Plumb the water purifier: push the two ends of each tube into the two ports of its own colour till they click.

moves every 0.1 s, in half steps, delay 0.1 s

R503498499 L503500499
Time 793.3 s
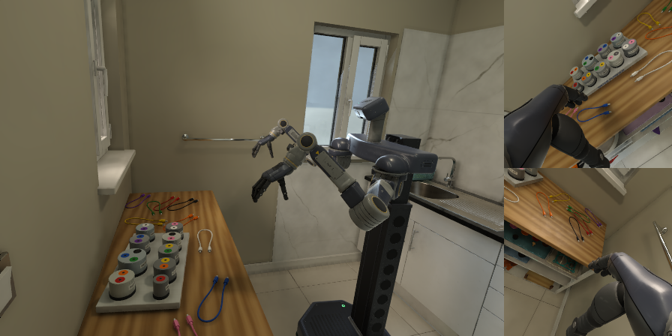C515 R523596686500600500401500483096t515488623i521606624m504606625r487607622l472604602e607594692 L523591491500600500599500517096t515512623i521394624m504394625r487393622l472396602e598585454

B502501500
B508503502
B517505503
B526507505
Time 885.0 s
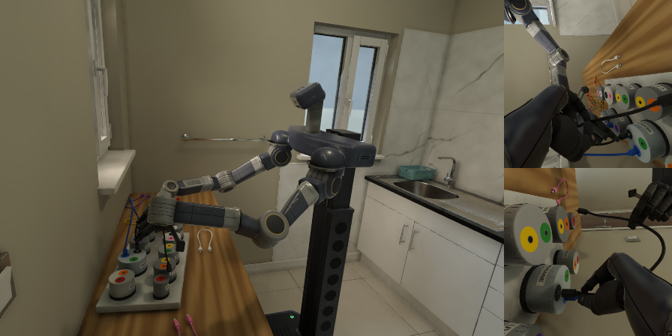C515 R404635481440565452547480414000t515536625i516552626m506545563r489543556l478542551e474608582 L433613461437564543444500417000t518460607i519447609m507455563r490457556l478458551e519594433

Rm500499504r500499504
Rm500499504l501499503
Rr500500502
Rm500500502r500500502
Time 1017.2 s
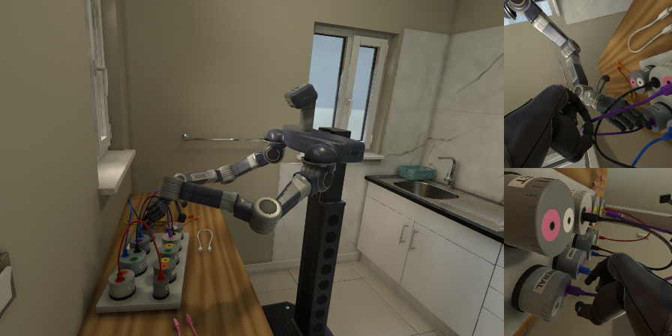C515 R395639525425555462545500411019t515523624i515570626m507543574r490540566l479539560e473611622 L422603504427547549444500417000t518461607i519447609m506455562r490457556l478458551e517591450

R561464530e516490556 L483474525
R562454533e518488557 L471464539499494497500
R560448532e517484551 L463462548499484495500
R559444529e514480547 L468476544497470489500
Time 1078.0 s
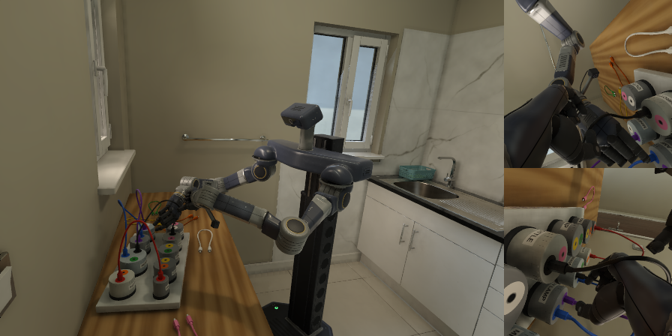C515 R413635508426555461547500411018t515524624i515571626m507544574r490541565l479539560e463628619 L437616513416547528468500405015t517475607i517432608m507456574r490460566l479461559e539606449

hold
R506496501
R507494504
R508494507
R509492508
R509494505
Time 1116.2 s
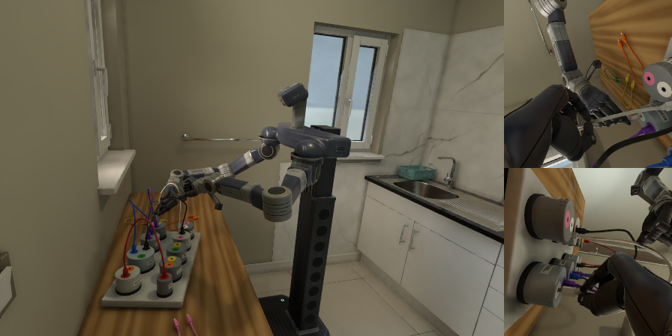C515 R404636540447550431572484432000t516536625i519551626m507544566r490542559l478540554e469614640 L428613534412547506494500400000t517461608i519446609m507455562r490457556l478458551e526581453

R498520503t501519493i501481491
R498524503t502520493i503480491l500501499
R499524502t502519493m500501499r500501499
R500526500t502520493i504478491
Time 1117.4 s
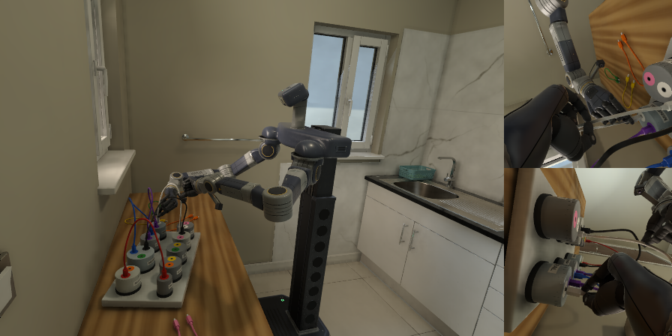C515 R404639541447549431572483433000t507541623i516554626m507545563r490543557l478541552e470615639 L428612534412547505494500400000t517461608i519446609m507455562r490457556l478458551e526581453

R492540509
R486534513
R483534513
hold
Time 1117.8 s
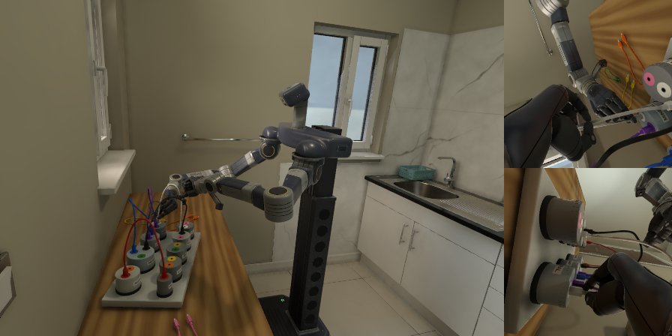C515 R403641541448548430573482434000t505544621i516557627m507545563r489543557l478541552e470616638 L429612534412547505494500400000t517461608i519446609m507455562r490457556l478458551e526581453

L496502502500502500500
hold
L495502501500500500500
hold
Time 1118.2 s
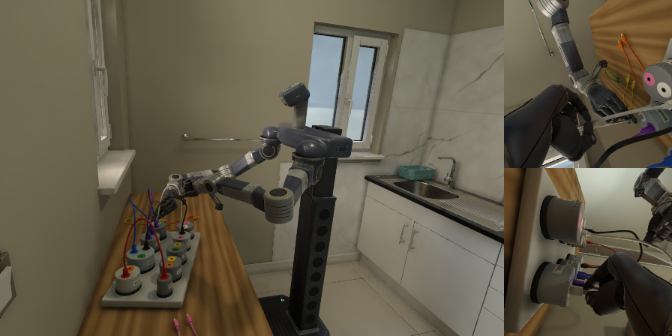C515 R403641542448548430573482434000t505544621i516557627m507545563r489543557l478541552e470616638 L429612534412547506493500400000t517461608i519446609m507455562r490457556l478458551e526583453

hold
R492522507
R497512501
R502502497e498494508
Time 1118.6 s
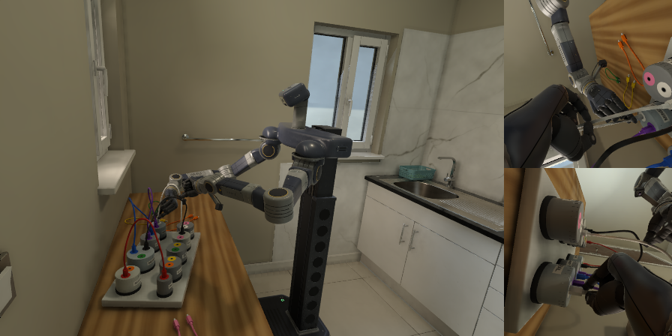C515 R404640541448549430572482433000t506544621i516557627m507545563r489543557l478541552e470616638 L429612534412547506493500400000t517461608i519446609m507455562r490457556l478458551e526583453

R506496494
R505496496
hold
R503498499t510519493r500500499l500500499
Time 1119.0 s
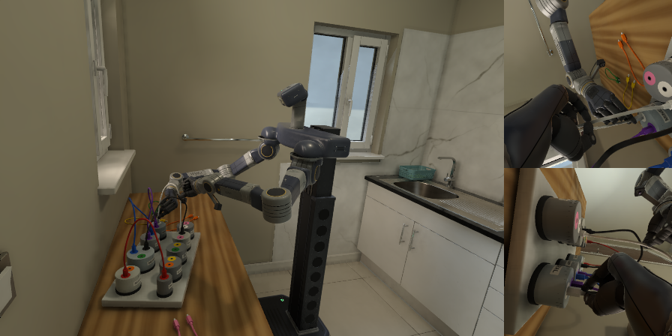C515 R404640541447551432572483432000t507542622i517554626m507545563r489543557l478541552e470615640 L428613534412547506493500400000t517461608i519446609m507455562r490457556l478458551e526582453

hold
hold
hold
R503500499t509516494i504477490m500500501r500500501l501500501
Rt508502499i501494497m500499505r500500503l501498502
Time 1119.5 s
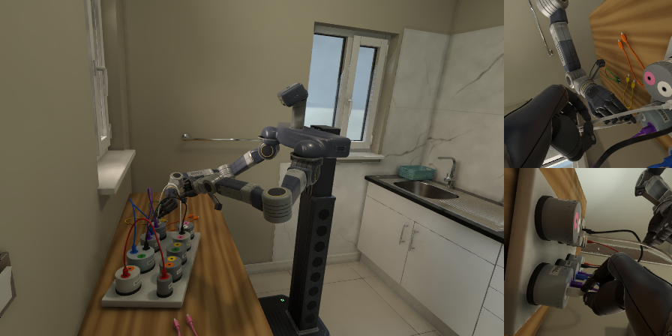C515 R404640541447551432572483432000t508541623i517553626m507545563r490543556l478541551e470615640 L428612534412547506493500400000t517461608i519446609m507455562r490457556l478458551e526582452

Rt507487501i498514500m499501508r500498508l501497505
Rt508484501i499517499m499499509r500498508l501499505
Rt508483501i498519499m500499507l501499504
Rt502491501i499509500m500499504r500499503
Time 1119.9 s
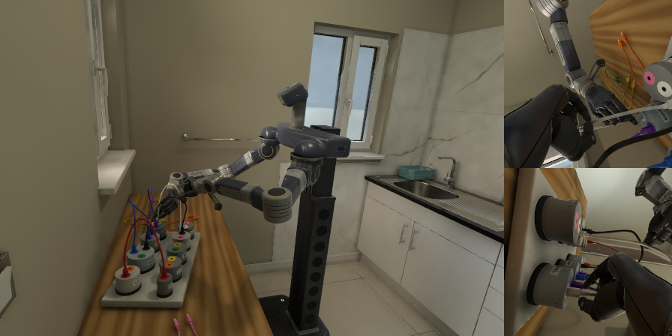C515 R404640540447551432572484432015t515526624i516568625m506544572r490541564l479539556e470615639 L428613534412547506493500400000t517461608i519446609m507455562r490457556l478458551e526582452

Rt500497500l500500502
Rt499501500i500499500r500500501l500500502
R512492516
R529482538l500500502
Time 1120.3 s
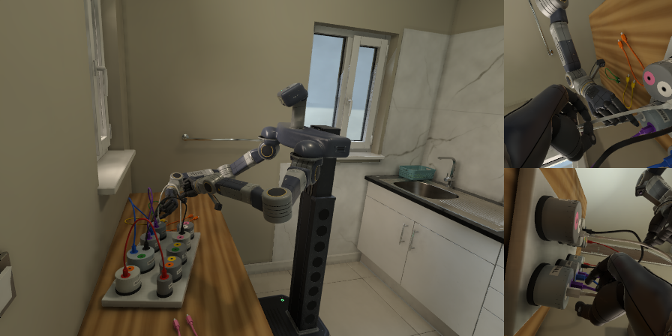C515 R404640541447551432572484432019t515523624i515571625m506543574r490540566l479539558e470615640 L428613534412547506493500400000t517461608i519446609m507455562r490457556l478458551e526582452

R544462555 L500488504
R550442566e532498569 L495472509
R550430566e530486568 L488458509501498498500e478462506
R548422560e525482561 L481448512500494496500e471444511
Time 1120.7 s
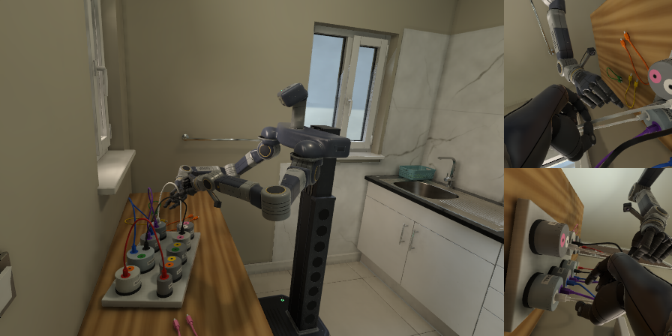C515 R415628554447550432571484432018t515524624i515570625m506543574r490540566l478539560e478616655 L426608535412547506493500400000t517461608i519446609m507455562r490457556l478458551e524578453

R553420549506502494500e519472555 L480460514502486489500e465424517
R561424538512506486500e509456553 L486484513503478479500e463408525
R569442512522512478500e492436546 L490498510505472475500e463414532
R577466482531518470500e467412529 L490504510506468473500
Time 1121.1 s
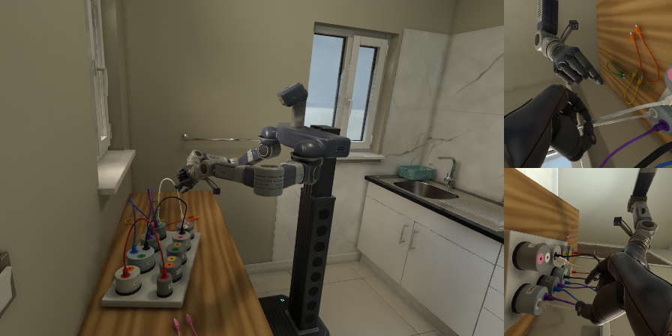C515 R428613562449561440566484427018t515524624i515570625m506543574r490540566l478539560e481606667 L423603538419559494508501400000t517461608i519446609m507455562r490457556l478458551e516560458

R577482463538522462500 L489508507506468473500
R574490455539524460500 L490510506505470475500
R566494457537522464500 L492510507504474477500
R556496463531518470500 L493506505504478481500
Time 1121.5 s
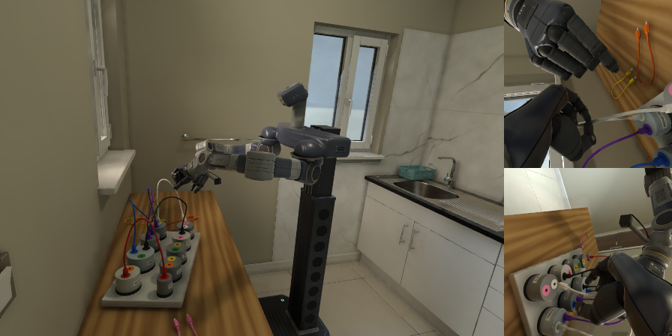C515 R443612555462587469550491414018t515524624i515570625m506543574r490540566l478539560e468583664 L420606539435573480530501405000t517461608i519446609m507455562r490457556l478458551e509554465

R538496478519512479500 L498504503503486488500
R517498491508506491500
hold
hold
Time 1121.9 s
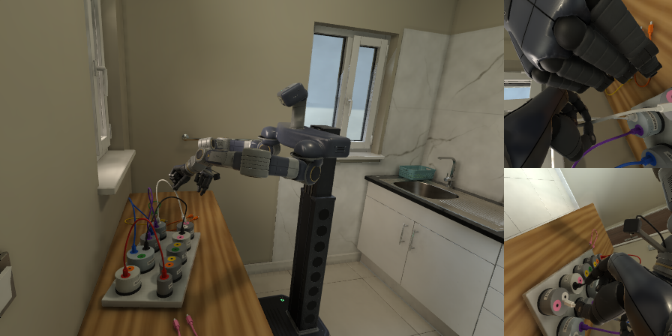C515 R448612552469593479544495410018t515524624i515570625m506544574r490540566l478539560e464577660 L420607539440577477536500407000t517461608i519446609m507455562r490457556l478458551e507553467

R502498501
hold
hold
hold
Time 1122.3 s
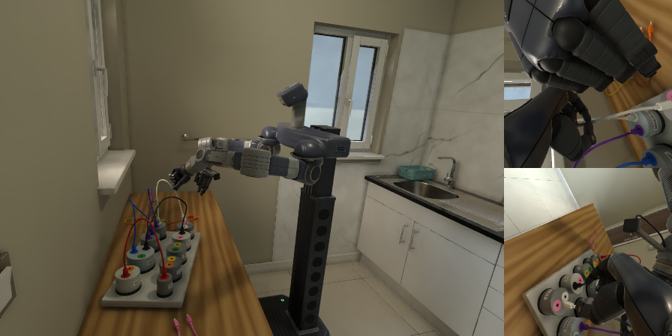C515 R448612552469593479544494410018t515524624i515570625m506544574r490540566l478539560e464577660 L420607539440577477536500407000t517461608i519446609m507455562r490457556l478458551e507553467

hold
R487520490497500510500t500496500i500504500e499508497
R472540481492502518500e500522493
R463552476490502522500e500530493
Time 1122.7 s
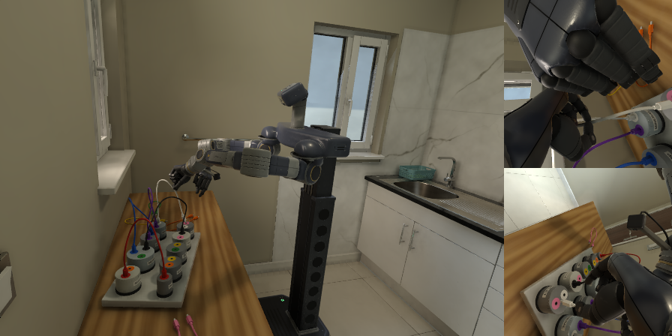C515 R446615551464591477544495410021t515522624i515572625m506544574r490540566l478539560e464578660 L420606539440577477536500407000t517461608i519446609m507455562r490457556l478458551e507553467

R459554474490500522500
R461548475492500521500
R464544479494502515500
R469538482
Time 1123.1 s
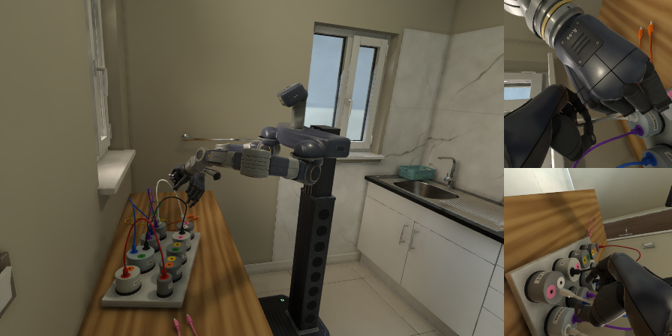C515 R435627545450582472544496410024t515520624i515574625m506544574r490540566l478539560e464587657 L420607539440577477536500407000t517461608i519446609m507455562r490457556l478458551e507553467

R474530485498500503500
R485516489
hold
hold
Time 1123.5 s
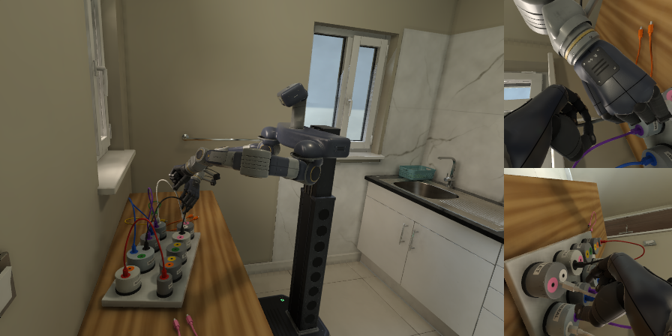C515 R431631543449581471544496410024t515520624i515574625m506544574r490540566l478539560e463590654 L420607539440577477536500407000t517461608i519446609m507455562r490457556l478458551e508553467

hold
hold
R503500502t500505500i500497500
R502502504i500496500
Rt500505500i500496500
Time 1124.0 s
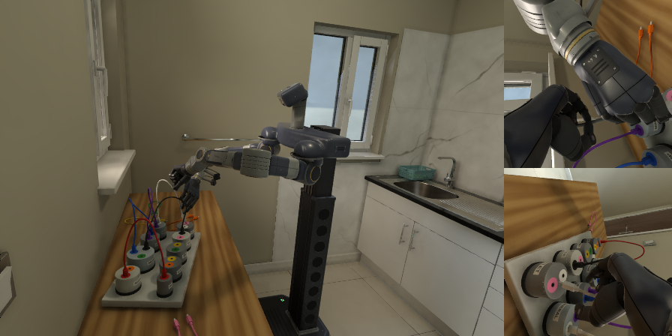C515 R431631543449581471544496410023t515520624i515574625m506544574r490540566l478539560e464590654 L420607539440577477536500407000t517461608i519446609m507455562r490457556l478458551e508553467

Rt500504500i500496500
Rt500504500i500496500
Ri500496500
Rt500503500i500496500
